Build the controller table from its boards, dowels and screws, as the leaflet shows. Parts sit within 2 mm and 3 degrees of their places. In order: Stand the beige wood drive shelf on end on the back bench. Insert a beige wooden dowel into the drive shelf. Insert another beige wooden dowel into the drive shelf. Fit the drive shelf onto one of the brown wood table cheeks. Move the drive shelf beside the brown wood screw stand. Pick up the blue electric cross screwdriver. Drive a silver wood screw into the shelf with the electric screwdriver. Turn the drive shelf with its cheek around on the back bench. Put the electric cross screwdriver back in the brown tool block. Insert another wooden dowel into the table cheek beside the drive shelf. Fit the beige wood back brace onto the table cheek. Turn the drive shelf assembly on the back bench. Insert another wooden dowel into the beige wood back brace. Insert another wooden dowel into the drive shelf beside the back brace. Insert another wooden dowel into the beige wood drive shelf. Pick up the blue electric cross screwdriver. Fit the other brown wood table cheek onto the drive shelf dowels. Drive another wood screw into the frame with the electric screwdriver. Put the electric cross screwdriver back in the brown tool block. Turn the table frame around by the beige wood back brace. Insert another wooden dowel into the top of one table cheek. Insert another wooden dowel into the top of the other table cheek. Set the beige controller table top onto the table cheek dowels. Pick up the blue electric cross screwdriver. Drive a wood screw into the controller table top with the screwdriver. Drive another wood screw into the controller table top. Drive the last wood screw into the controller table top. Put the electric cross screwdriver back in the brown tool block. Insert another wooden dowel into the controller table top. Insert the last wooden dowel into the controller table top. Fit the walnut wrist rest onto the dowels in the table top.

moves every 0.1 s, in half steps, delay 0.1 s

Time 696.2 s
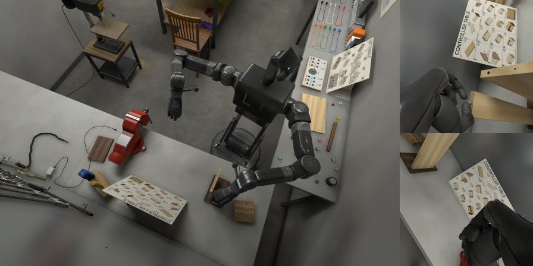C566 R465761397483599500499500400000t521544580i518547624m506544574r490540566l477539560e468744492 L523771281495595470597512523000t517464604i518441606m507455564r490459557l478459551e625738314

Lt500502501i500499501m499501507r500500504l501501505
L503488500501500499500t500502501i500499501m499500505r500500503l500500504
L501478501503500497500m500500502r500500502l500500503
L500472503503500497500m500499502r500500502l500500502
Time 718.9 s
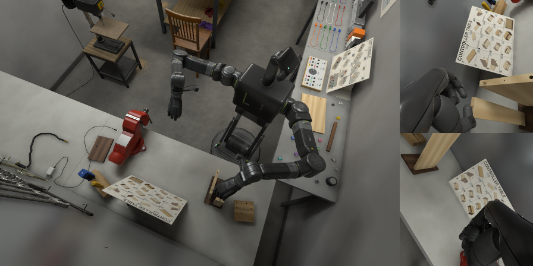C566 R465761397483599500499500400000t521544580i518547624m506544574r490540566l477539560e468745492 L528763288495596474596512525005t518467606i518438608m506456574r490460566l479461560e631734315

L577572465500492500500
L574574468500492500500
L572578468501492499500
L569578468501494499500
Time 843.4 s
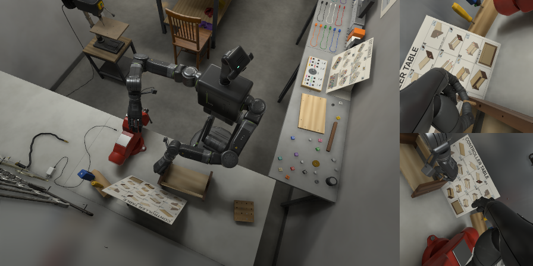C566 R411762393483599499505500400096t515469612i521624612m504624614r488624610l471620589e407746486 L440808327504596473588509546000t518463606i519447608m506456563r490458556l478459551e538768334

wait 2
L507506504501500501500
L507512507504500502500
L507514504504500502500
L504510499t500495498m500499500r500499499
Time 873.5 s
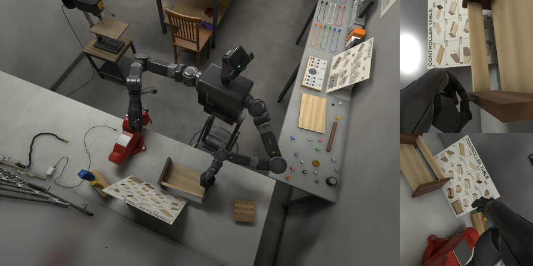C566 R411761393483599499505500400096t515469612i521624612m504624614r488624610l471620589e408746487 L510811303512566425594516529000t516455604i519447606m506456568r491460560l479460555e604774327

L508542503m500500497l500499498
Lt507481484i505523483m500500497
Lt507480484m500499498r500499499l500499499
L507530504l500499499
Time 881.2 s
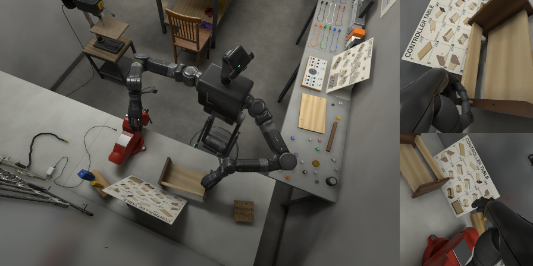C566 R411761393483599499505500400096t515469612i521624612m504624614r488624610l471620589e408746487 L510813307497596471595512529000t517460604i520449604m506456569r490459561l479460555e613766328

Lm500500502
Lr500500502
hold
hold
L507530499
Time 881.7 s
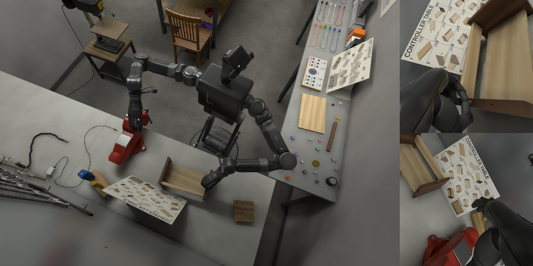C566 R411761394483599499505500400096t515469612i521624612m504624614r488624610l471620589e408746487 L510814307497596471595512529000t517460604i520449604m506457570r490459563l478460556e613767329

L506518500l501501501
L504508499
L503498497
L503486497t501499500i500501501m500500501r500500501
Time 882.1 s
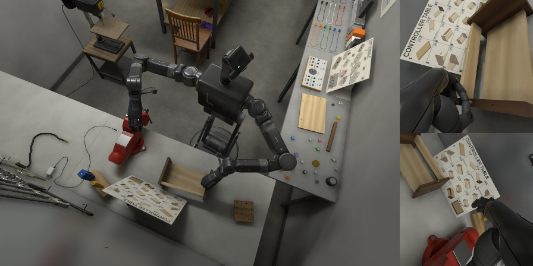C566 R411762393483599499505500400096t515469612i521624612m504624614r488624610l471620589e408746487 L510813307498596472595510529000t517460606i520449606m506457570r490459563l479461557e613766328

L503474497t500504500i499494501m500500502r500500502l500500502
L503458500t500507500i498490500m500500502
L501448501m500500502r500500502
L501452501m500500502l500500501
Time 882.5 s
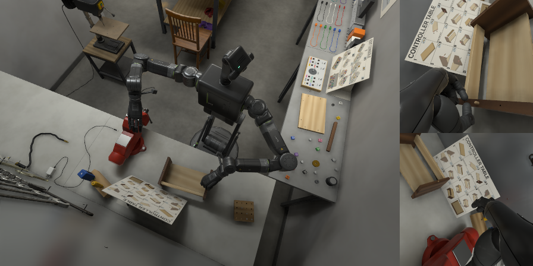C566 R411761393483599499505500400096t515469612i521624612m504624614r488624610l471620589e408746487 L510807306499596472595509529001t517465606i518442607m507457572r490459565l479461559e613764328

L501466501
L501484501i500499500
hold
L500498500
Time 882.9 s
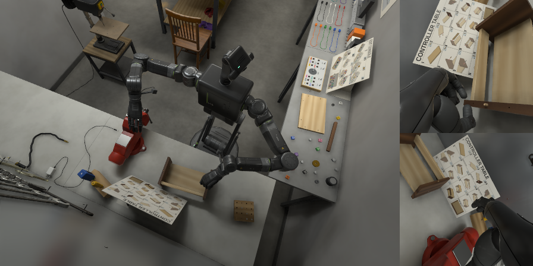C566 R411761393483599499505500400096t515469612i521624612m504624614r488624610l471620589e408746487 L510801307499596472595509529004t517467606i518439608m507457574r490459566l479461560e613762327

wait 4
Lt501503504i499496506m499500504r500501501
Lt501515514i499482516m499495522r500504511l501501504
Lt500531518i501467517m498473543r498489540l501500525
Lt500535512i503466509m497448544r496458553l497477546
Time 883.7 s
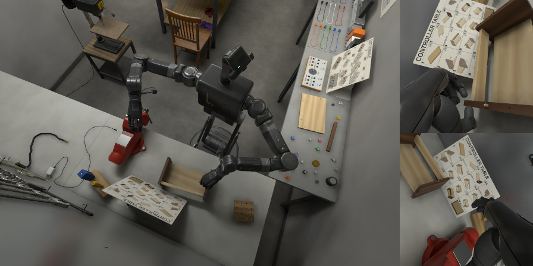C566 R411761393483599499505500400096t515469612i521624612m504624614r488624610l471620589e408746487 L510801307499596472595509529013t518472612i517432616m506457582r491461569l479461561e612762327

Lt498529503i504476500m499449526r497432538l491442538
Lt497515498m501465506r500453515l493441516
Lt498507498m501483499r501477500l497465498
Lr500490498l500487495
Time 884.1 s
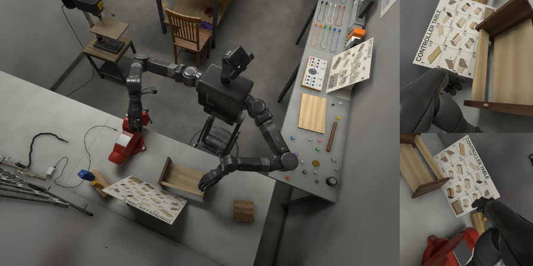C566 R411762393483599499505500400096t515469612i521624612m504624614r488624610l471620589e408746487 L510801307499596472595509529096t516510624i521395625m504401626r487403623l472412609e612762327

Lm500497500l500493496
hold
Lr500499500l500498499
Rt500502502i500498503m500499501
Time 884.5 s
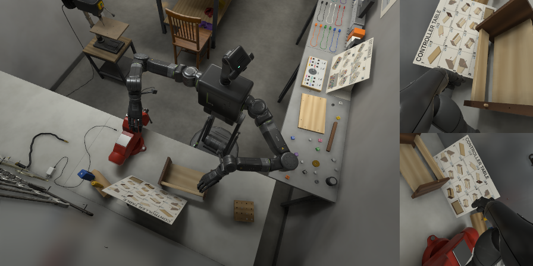C566 R411761393483599499505500400096t515469612i521624612m504624614r488624610l471620589e408746487 L510801307499596472595509529096t515512623i521395624m504393625r487393621l472397602e612762327

Rt501507506i500492507m500495504r500498503l500499501
Rt501512508i500485510m500489508r500493506l501495505
Rt502515508i500484509m500485509r499491507l500493507 Ll500499500
Rt500512506i500490505m500487507r500489507l500491508
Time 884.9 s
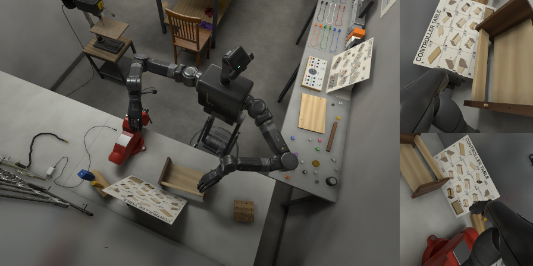C566 R411762393483599499505500400096t516478619i521613621m504617620r488620614l471617593e408746487 L510801307499596472595509529096t515512623i521395624m504393625r487393622l472397603e612762327

Rt500507503r500490506l501489508
Rt499503501r500492504l501493505
Rl501496503
Rr500498501
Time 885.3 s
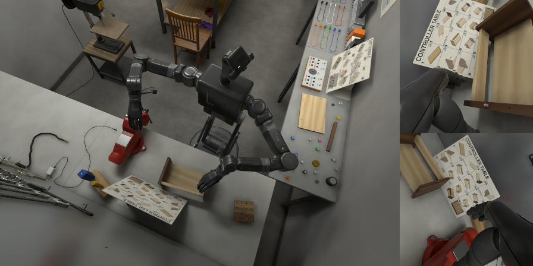C566 R411762393483599499505500400096t515488623i521606624m504606625r487608621l472606601e408746487 L510801307499596472595509529096t515512623i521395624m504393625r487393622l472396602e612762327

hold
hold
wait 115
R504502493499510493500 L502490493510494505500e503492500
R508506482498520486500 L502482487521488508500e501484499
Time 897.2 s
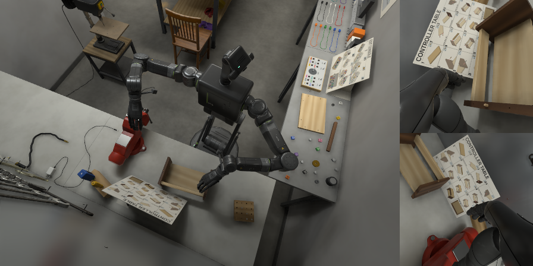C566 R411762393483599499505500400096t515488623i521606624m504606625r487607622l472604602e408746487 L510801307499596472595509529096t515512623i521395624m504393625r487393622l472396602e612762327

R509508475498526483500 L502476482527482511500e499488499
R509510472498530480500 L502474482529480511500
R512510472498532480500 L501472480532478511500
R512510472498534480500 L499470479531478509500
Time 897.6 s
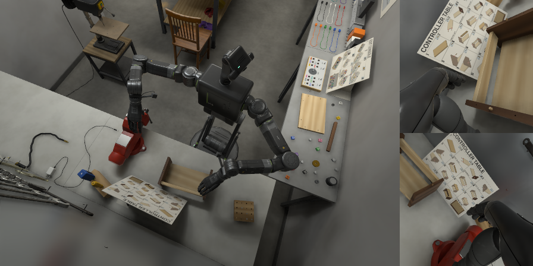C566 R413763388495600500488499401096t515488623i521606624m504606625r487607622l472604602e406746483 L510797304495599489591509541096t515512623i521395624m504393625r487393622l472396602e613759327

R514508471498534480500 L498468480531476506500
R512508469499534482500 L498468480530476505500
R512510469500534483500 L495468480530474505500
R512510469500536483500 L493468479530474502500
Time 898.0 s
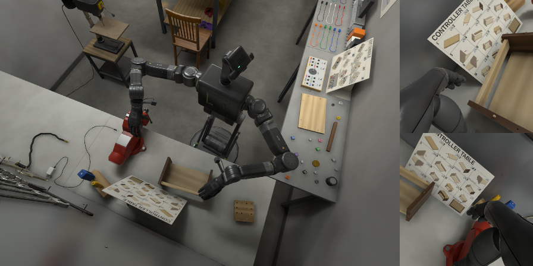C566 R416766382509600498464502407096t515488623i521606624m504606625r487607622l472604602e405746477 L509791300489599510582503558096t515512623i521395624m504393625r487393622l472396602e610758326

R512510469500536483500 L492468480528474501500
R514510468500536483500 L492468483527472499500
R514512468502536484500 L491472484526470498500
R514512468503536486500 L489472486524468496500
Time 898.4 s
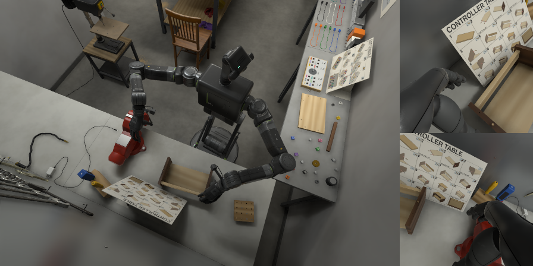C566 R419768375521598495441509419096t515488623i521606624m504606625r487607622l472604602e404746469 L507785297484595528569490572096t515512623i521395624m504393625r487393622l472396602e605756324

R512512466503536486500e498494455 L489476488523468495500
R514514465503536486500 L488476490521468493500
R515514466502536487500 L486480491520468495500
R515518466503536489500 L485482495519468493500
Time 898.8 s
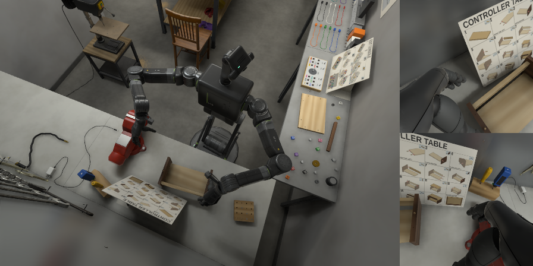C566 R421771367530595491424518438096t515488623i521606624m504606625r487607622l472604602e403746459 L504779294479589540550474583096t515512623i521395624m504393625r487393622l472396602e598753322

R514516465503538489500 L484484498517466492500
R515518464503538489500 L484486498516464491500
R515518464503538492500 L483490500513464490500
R515518464503538492500 L483492502512464489500e466480496
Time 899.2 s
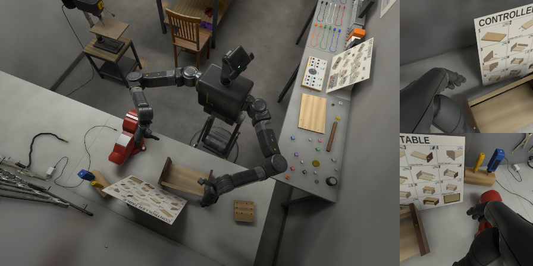C566 R424775359534593484412526461096t515488623i521606624m504606625r487607622l472604602e404746448 L501776293473585546527461588096t515512623i521395624m504393625r487393622l472396602e591750320

R515520464503538492500e513498444 L484492504510464490500e466480496
R515522464503538492500 L484494507507462490500e470482498
R514518462502538493500 L486494508506462492500
R515522464503538494500 L486496508505462490500
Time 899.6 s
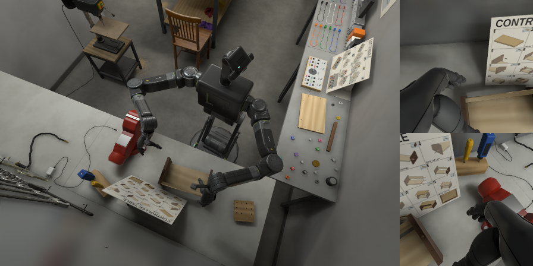C566 R427780351535591477406532487096t515488623i521606624m504606625r487607622l472604602e407746437 L497775293466583544500453588096t515512623i521395624m504393625r487393622l472396602e585746320

R514522462502540496500 L487498510503462492500
R514522462500540497500 L486498511502462493500
R515522464500538497500 L487498510500462494500
R515522464500538497500 L488498511499462493500
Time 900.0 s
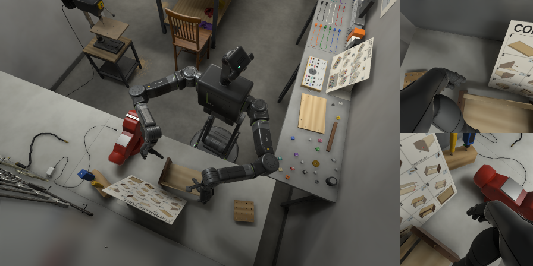C566 R430785342530590469408536515096t515488623i521606624m504606625r487607622l472604602e411748425 L493775294460584536472452583096t515512623i521395624m504393625r487393622l472396602e579744320

R514520465500540497500 L490498512497462494500
R512520466499538499500 L490496512496462496500
R512518472499532499500 L491496511493460496500
R510512479499524499500e521502469 L491496511493460496500e470488503
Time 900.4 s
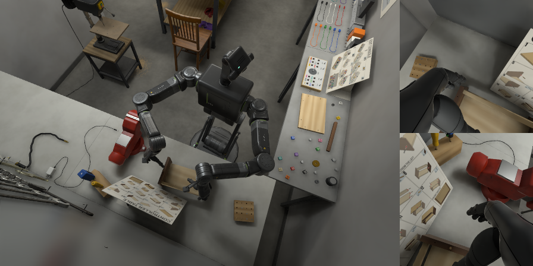C566 R432790334522590462416538540096t515488623i521606624m504606625r487607622l472604602e417751415 L491775296455586523449454573096t515512623i521395624m504393625r487393622l472396602e574742320

R505504490500514500500e513496482 L491494511492462497500e472488505
L491492511490462498500e476480506
L493494510492466500500e479476507
L494494508492474500500e481476507
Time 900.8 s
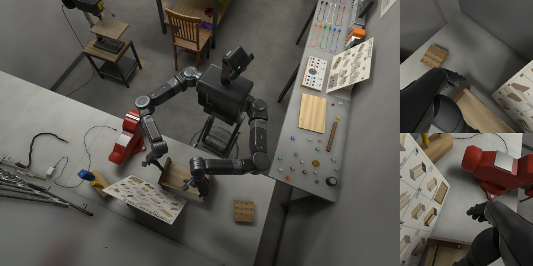C566 R433792331518590459422538549096t515488623i521606624m504606625r487607622l472604602e420751410 L488775296453588504429460557096t515512623i521395624m504393625r487393622l472396602e568739321

R501498501 L498496504494484500500e487488504
hold
hold
L503498503
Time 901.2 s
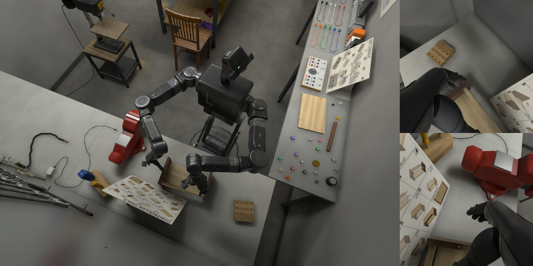C566 R433792331518590459422538549096t515488623i521606624m504606625r487607622l472604602e420751410 L488774297454588494422462549096t515512623i521395624m504393625r487393622l472396602e566736322

hold
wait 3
L500496503
hold
hold
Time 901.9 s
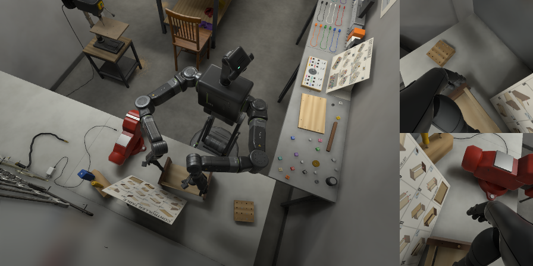C566 R433792331518590459421538549096t515488623i521606624m504606625r487607622l472604602e420751410 L488774297454588494422462549096t515512623i521395624m504393625r487393622l472396602e566737322

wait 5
B500500502
B499502506
B498504512
B497505518
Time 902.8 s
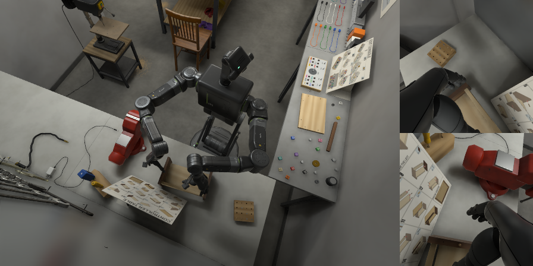C566 R435792329518590460421538548096t515488623i521606624m504606625r487607622l472604602e420751410 L489774297454588494421462548096t515512623i521395624m504393625r487393622l472396602e567736322

B496506524
L504498502 B494508529
B493510535
B493512541
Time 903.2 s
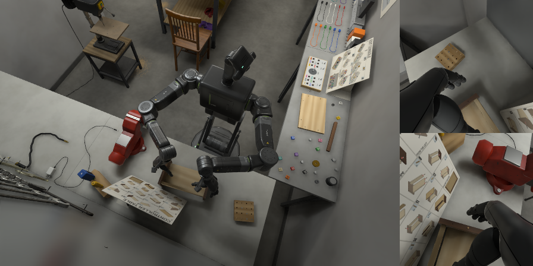C566 R447792322521590461417538542096t515488623i521606624m504606625r487607622l472604602e425751402 L504774294454588490418462542096t515512623i521395624m504393625r487393622l472396602e578736325

B492513547
B491514551
B490515555
B489516560
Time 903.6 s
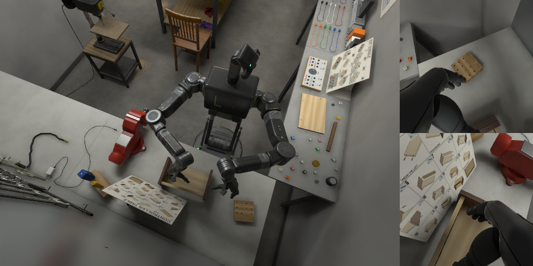C566 R471792311527590465412538529096t515488623i521606624m504606625r487607622l472604602e437751387 L532774291456588484412462530096t515512623i521395624m504393625r487393622l472396602e599736332

B488517565
B487519568
B486520572
B486520575
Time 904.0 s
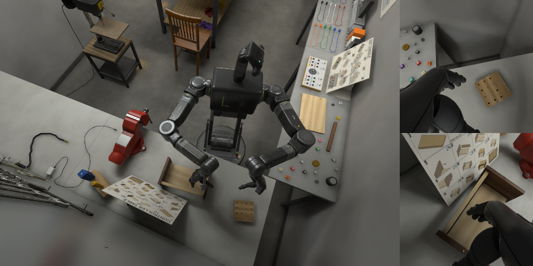C566 R506792302533590471408538511096t515488623i521606624m504606625r487607622l472604602e457751371 L569774294460588475408462512096t515512623i521395624m504393625r487393622l472396602e626736347

B485521578
B485522581
B484522582
B484523584
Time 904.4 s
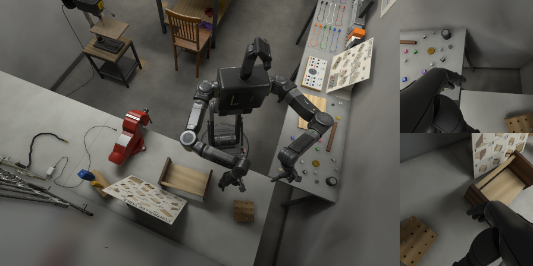C566 R549792300539590479408538489096t515488623i521606624m504606625r487607622l472604602e485751356 L613774308467588467408462490096t515512623i521395624m504393625r487393622l472396602e655736372

B484523584
B484523586
B483523586
B484523585
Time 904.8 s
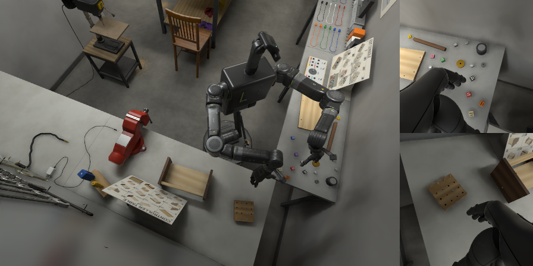C566 R595792310543590490414538466096t515488623i521606624m504606625r487607622l472604602e518751347 L654774333477588459414462466096t515512623i521395624m504393625r487393622l472396602e679736407

B484523585
B484522583
B484522581
B485522581
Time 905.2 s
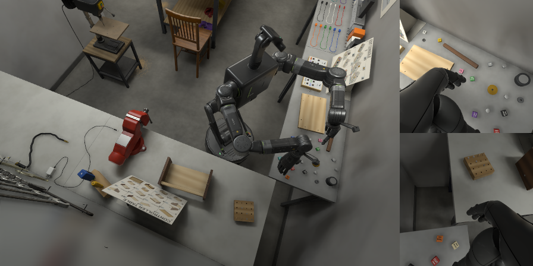C566 R636792331544590501425538445096t515488623i521606624m504606625r487607622l472604602e553751347 L688774369488588455425462446096t515512623i521395624m504393625r487393622l472396602e693736446

B485521578
B485520576
B486519573
L496496501500500500500 B488519569
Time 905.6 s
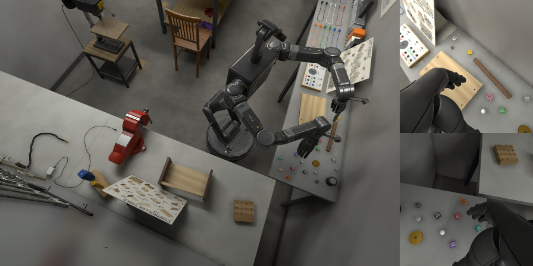C566 R668792359543590512440538429096t515488623i521606624m504606625r487607622l472604602e584751355 L709774408499588453440462430096t515512623i521395624m504393625r487393622l472396602e696736484

B488518565
B489516560
B490515555
B491514552
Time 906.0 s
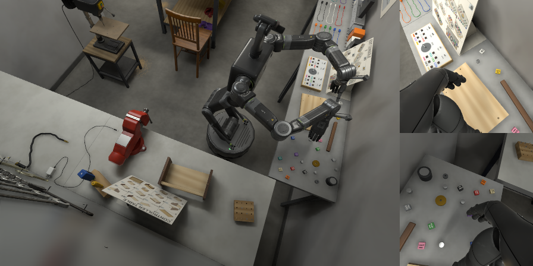C566 R689792387540590520455538419096t515488623i521606624m504606625r487607622l472604602e608751368 L720774443507588454455462420096t515512623i521395624m504393625r487393622l472396602e692736516

B491513546
B492511541
B494510536
B495509530
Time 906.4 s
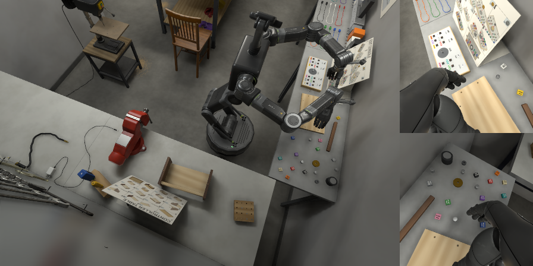C566 R701792409537590525466538414096t515488623i521606624m504606625r487607622l472604602e623751379 L723774469514588455466462414096t515512623i521395624m504393625r487393622l472396602e685736539

B496507524
B497505519
B498503513
B498502506
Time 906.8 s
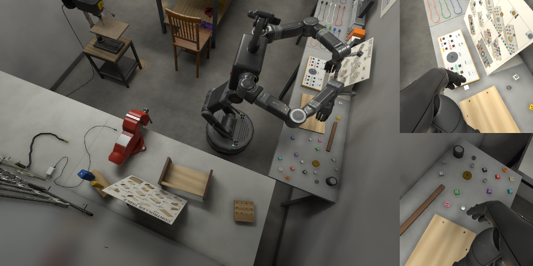C566 R705792421535590527472538412096t515488623i521606624m504606625r487607622l472604602e631751387 L724774482517588456472462412096t515512623i521395624m504393625r487393622l472396602e681736550

hold
hold
hold
hold
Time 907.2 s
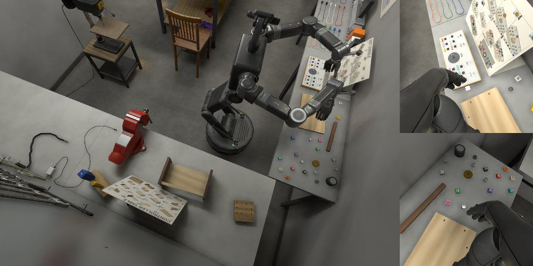C566 R705792422535590528473538411096t515488623i521606624m504606625r487607622l472604602e632751388 L724774483517588456473462412096t515512623i521395624m504393625r487393622l472396602e680736552

hold
hold
hold
hold
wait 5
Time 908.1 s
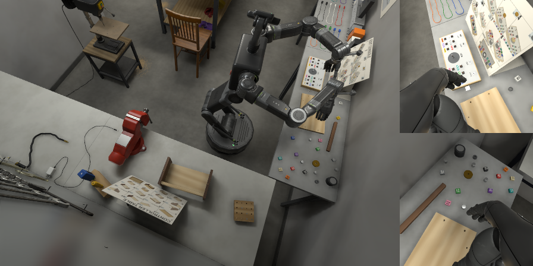C566 R705792421535590528473538411096t515488623i521606624m504606625r487607622l472604602e632751388 L724774482517588456473462412096t515512623i521395624m504393625r487393622l472396602e680736552

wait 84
R501514499501500501500 L501518499501500501500
R504536496501500504500 L504542496501500504500
R509562492503500509500 L507574493503500509500
R513578490504502510500 L512592492503500509500
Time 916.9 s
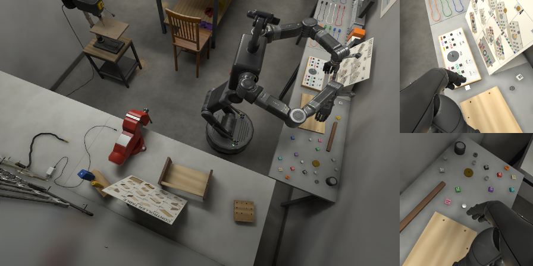C566 R706797421533590528472538412096t515488623i521606624m504606625r487607622l472604602e632753388 L724780482515589457473462411096t515512623i521395624m504393625r487393622l472396602e680739551

R516592488504502510500 L513606490504500510500
R516596488503500511500 L512608489503502511500e502550473
R513592488503500511500 L512610492503500511500e501546469
R510584490504502510500 L512610492504500510500
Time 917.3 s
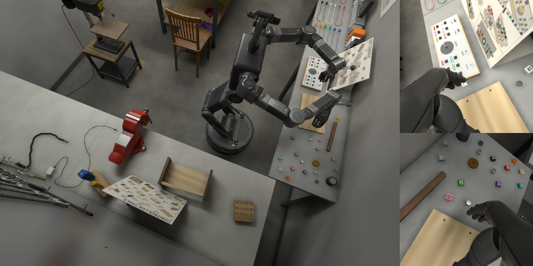C566 R710817418525592531468538413096t515488623i521606624m504606625r487607622l472604602e634761392 L727803480507591459476462411096t515512623i521395624m504393625r487393622l472396602e681749547

R507564493503502506500 L512606492504500510500
R504540493501502504500 L510596490504502510500
R500520497 L507574493503500509500
R499504499 L504550496501500504500
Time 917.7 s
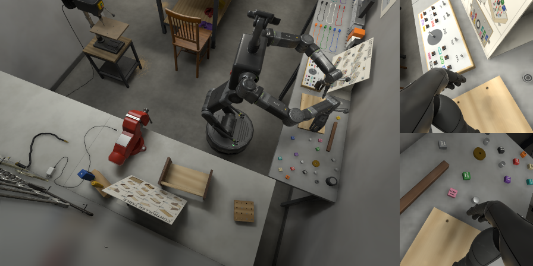C566 R711829417520592532465538414096t515488623i521606624m504606625r487607622l472604602e636767397 L730825478500592462479463410096t515512623i521395624m504393625r487393622l472396602e680760539

L501524499
hold
hold
hold
hold
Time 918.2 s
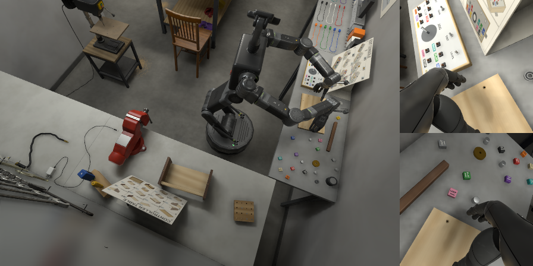C566 R711830417521592532465537414096t515488623i521606624m504606625r487607622l472604602e636768398 L730830477499592462479463410096t515512623i521395624m504393625r487393622l472396602e679764535

hold
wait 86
R498514504 L496512501
R498528504500498500500e504508510 L496528501
R498534504 L496534501
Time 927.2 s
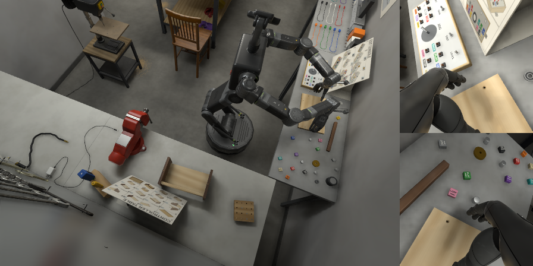C566 R711831417521592532465538414096t515488623i521606624m504606625r487607622l472604602e636768398 L730830478499592462479463410096t515512623i521395624m504393625r487393622l472396602e679764535

R498530504 L499528501
R497526506 L497524497
R498520507 L494522494
R503510511 L493510487
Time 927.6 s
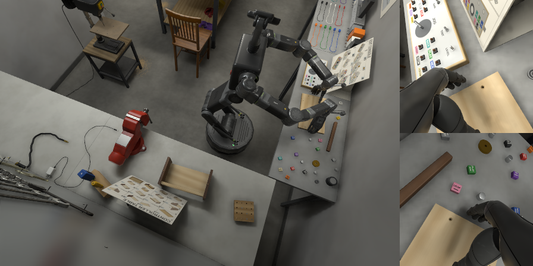C566 R712838418520592532466537414096t515488623i521606624m504606625r487607622l472604602e636771400 L730837477499592462479463410096t515512623i521395624m504393625r487393622l472396602e678768534

R504504518 L493502484
R505500523 L492500480e496496479
R505500523 L491500479
R505500523m500498501 L491500479
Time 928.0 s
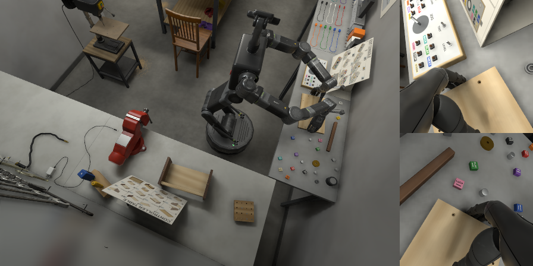C566 R712839420520593532466537414096t515488623i521606624m504608624r487608621l472604602e638772403 L729839475499593462479463409096t515512623i521394624m504392625r487392621l472396602e677768530

R505500526r500497501 L489500477m500504501
Ri500496501m500494502r500494502 L489500480r500505502
R502500520i499494502m500491503r500492502 L491500481496500501500i500505502m499509502r500507502
Ri499492503m500489503r500490503 Li500507503m499510503r500509503
